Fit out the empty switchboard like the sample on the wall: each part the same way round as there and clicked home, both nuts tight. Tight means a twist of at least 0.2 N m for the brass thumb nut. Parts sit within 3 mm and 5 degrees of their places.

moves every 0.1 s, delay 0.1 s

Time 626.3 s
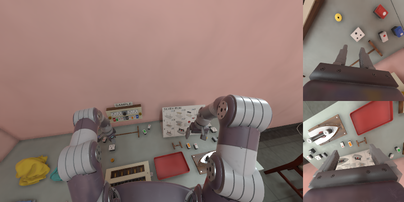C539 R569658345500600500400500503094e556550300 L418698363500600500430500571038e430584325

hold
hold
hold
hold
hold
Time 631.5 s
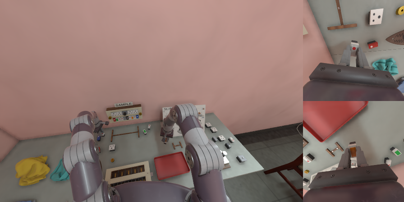C539 R527699363500600499402500521021e534582328 L388699379500600500487500401021e415601329

hold
hold
R502499499
hold
hold
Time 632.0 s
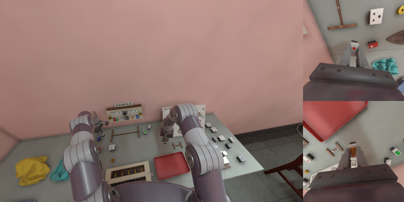C539 R527699363500600499402500521021e534582328 L388699379500600500487500401021e415602329

hold
B498498503
B492490513
B484479528
B476468542
L504494495501500500500 B470459553
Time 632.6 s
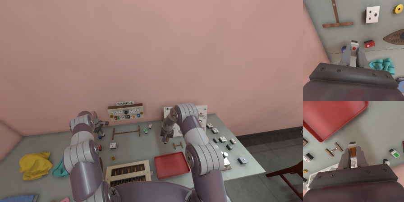C539 R528699362500600498402501521021e536581325 L390700378501600499487499401021e417601327

R503498496 B466454560
B463451564
L500500501 B464451564
B467453561
B470459554
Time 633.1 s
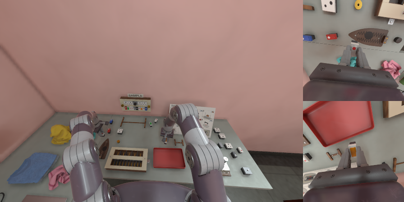C539 R527698363500600499402500521021e534582329 L389699380501600500487500401021e415601330

B475468543
B482477530
B491488516
hold
hold
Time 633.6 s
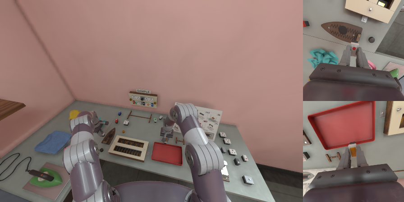C539 R527698364500600499402500521021e533582329 L388698380500600500487501401021e414602331

hold
hold
hold
hold
hold
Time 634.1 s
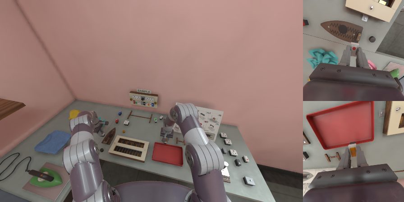C539 R527699363500600499402500521021e534581327 L388699379501600500487500401021e415601329

hold
hold
R498499497 L503498497500498500500
R483499489 L517496489500487500500
R466499481 L533493481500474500500
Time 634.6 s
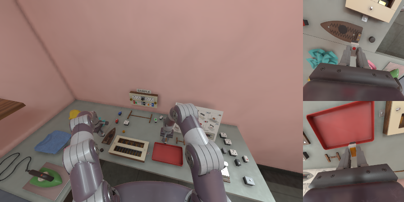C539 R527699362500600499402500521021e534581327 L389699379501600500488500401021e416601329

R452499474 L545491475500464500500
R445499471 L551491471500459499500
R442499469 L553492470499456499500
R441499469 L553493470499455499500
R441499469 L551496471499455499500
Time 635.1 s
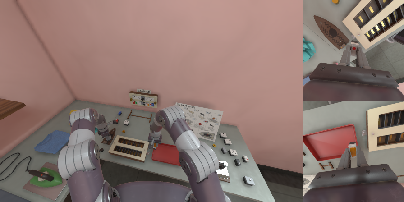C539 R502699350501600499402501521021e516580321 L411696366500600500551500414021e427585325

R443499470 L547500473500456499500
R451499474 L538508479500461499500
R462499480500501501500 L527516485499468499500
R478500488 L515522492499481499500
L506523497
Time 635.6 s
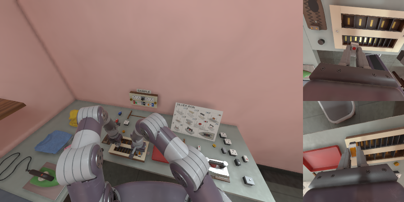C539 R475698337501600499402501522021e499582311 L432698355500600500596500471021e439580323

L502515500501499500500
hold
hold
hold
hold
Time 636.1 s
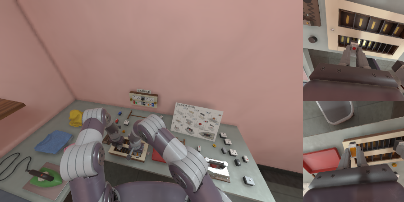C539 R473699336500600499402501522021e498582310 L434705354500600500597500477021e439584324

hold
hold
hold
hold
L502505499
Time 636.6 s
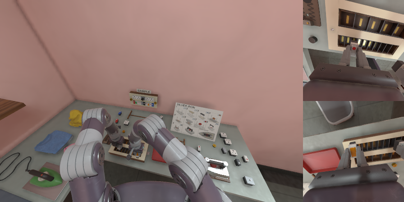C539 R473699336500600499402501522021e498582310 L433705354500600500597500477021e439585325

L503511499
L502513500
L501512500
L501512499
L501511499
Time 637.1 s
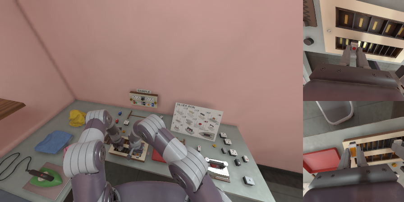C539 R473699336500600499402501522021e498582310 L434711354500600500597499477021e439589327

L501507498
R501499499
hold
hold
L502508499
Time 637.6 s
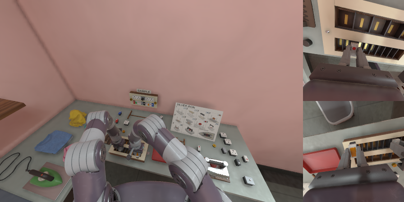C539 R473699336500600499402501522021e498582310 L434714354500600500597500476021e439592328

L502514499
L501515499
L502515499500500500500
L502513499
L502511499
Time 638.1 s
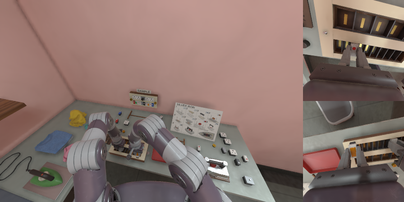C539 R473699336500600499402500522021e498582311 L433717355499600500597500477021e439595330

L502505499
L502500499
L502499499
hold
hold
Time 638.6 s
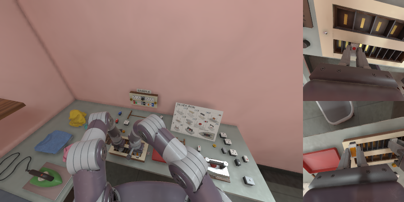C539 R473699336500600499402501522021e499582310 L434717354500600500597500477021e439595329

hold
L502499499500500500510
L502499499500500500508
hold
hold
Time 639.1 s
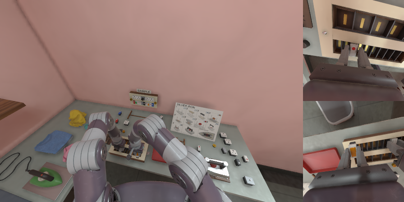C539 R473699336500600499402501522021e498582310 L434717354499600500597501477029e439595329

R499498501 L500496499
R489493511 L500482499
R479490521 L501468500500503500500
R477500524 L500469503500516500500
R481513521 L500477505500531500528
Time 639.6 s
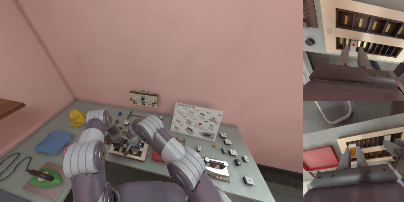C539 R467696342501600499402501522021e497584311 L434709354500600500596500472029e440589327

R489522512 L499484509499541500500
R497523503 L498488513499544500500
R501516499 L498491516500545500500
L498493516500545500500
L497493518500545500500
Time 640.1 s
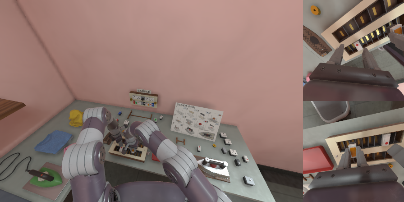C539 R463706346500600499402501522021e494595314 L433702361500600500549500413057e440584326

L497494519500545500500
L497496520501545500500
L497496521501545501500
L496496521500545501500
L496497520500544500500
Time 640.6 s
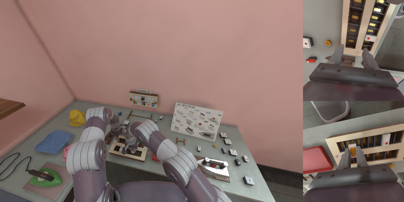C539 R463706346500600499402501522021e494595314 L431700372500600500468500405057e439587329

L497497518501537500500
L498497514501528500500
L500498507500516501500
hold
hold
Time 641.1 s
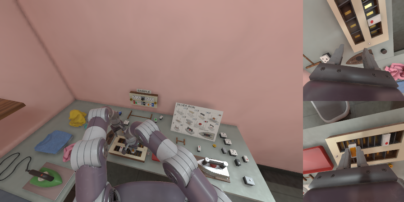C539 R463706346500600499402501522021e494595314 L429699380500600499425499434057e439591332

hold
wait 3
L501498498
hold
hold
hold
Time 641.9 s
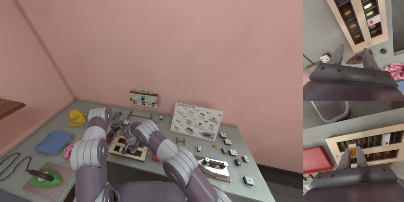C539 R463706346500600499402501522021e494595314 L429699379500600500426499433057e439591332

R502504500
R503509501499499501500
R502511500
R501512499
R501512498
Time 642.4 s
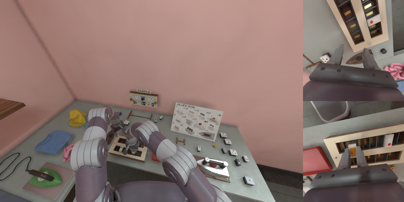C539 R463711347500600498402500521021e494599316 L429699379500600500426499433057e439591332

R501511499
R501507499
hold
hold
R501507499
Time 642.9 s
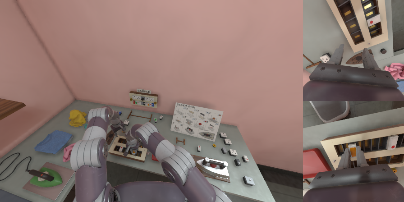C539 R463714347500600498402500521021e493602316 L429699379500600500426499433057e439591332

R500514499
R500516499
R501515499
R501512499
R501510499
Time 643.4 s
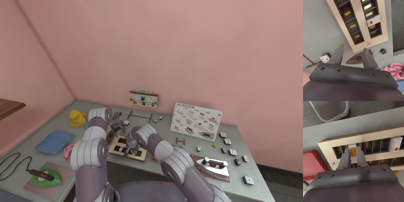C539 R462717348500600499402500521021e492606318 L429699380499600500426499433057e438592334

R501505499
R501499499
R501498499
hold
hold
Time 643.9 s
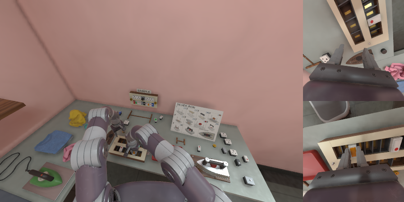C539 R463717346500600498402500521021e493605316 L429699379500600499426499433057e439591332

R501498499500500500510
R501498499500500500508
hold
hold
R501489499
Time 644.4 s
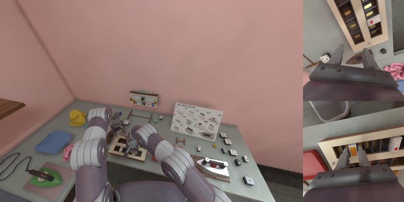C539 R463717347500600498402500521029e493605316 L429699379500600500426499433057e439591332

R501472499
R501460499500500500528
R501457499
R501466498
R501483499
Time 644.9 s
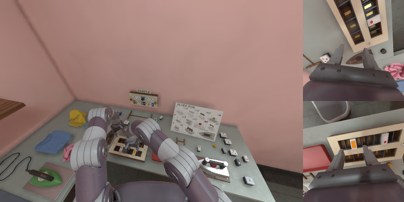C539 R463701347499600498402500521057e495593314 L429699379500600500426499433057e439591332

hold
hold
hold
hold
hold
B501497496
